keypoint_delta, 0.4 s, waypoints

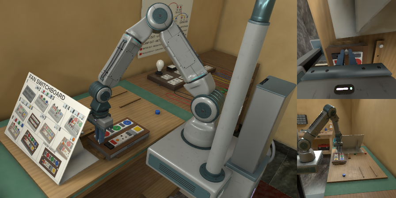R -138 672 833, 0 100 -1, -75 0 67, 12. Base. Camera 1578, 5 48 87, 99 -10 0

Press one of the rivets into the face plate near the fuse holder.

R501506502490499506509499490 B500500500
